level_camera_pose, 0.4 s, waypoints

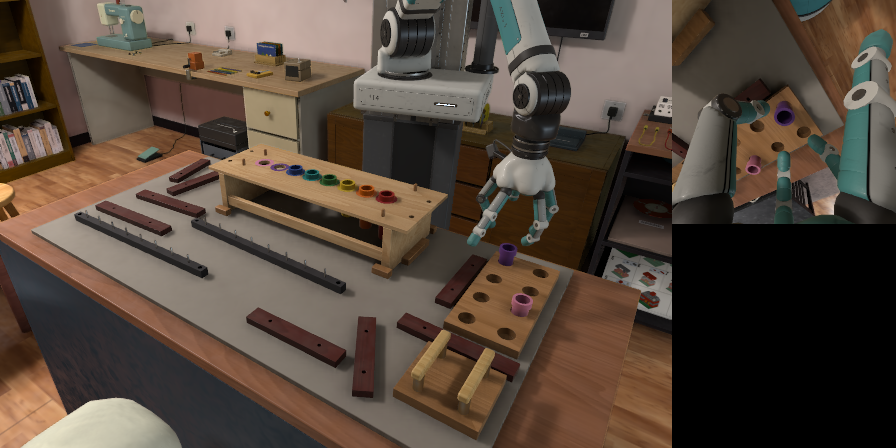R 332 463 788, 0 100 0, 82 0 -58, 64, tips 0 -40 147, 109 -35 133, 24 32 147, -24 32 146, -113 -37 129. Base. Camera 571, 0 50 87, 100 0 0
R583616447500600500582500442064t500500500i500500500m500500500r500500500l500500500 B500500500

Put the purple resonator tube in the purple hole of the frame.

Rt500501500i504499496m499499500r501499500
